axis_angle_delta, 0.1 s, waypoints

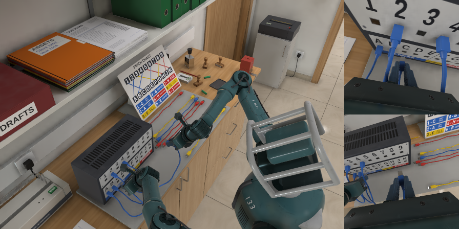R 456 -247 213, 63 -23 -75, -34 -94 0, 14. L 608 -75 84, 61 -20 -77, -32 -95 -1, 14. Base. Camera 231 603 1150, 18 -73 -66, -97 -24 0

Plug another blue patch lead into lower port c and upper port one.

right position: 0.0 0.0 0.0; gripper: 0.0
left position: 0.4 -0.1 0.0; rotation: -0.62 -0.73 0.27 0.1; gripper: 0.0
base: 0.0 0.0 0.0
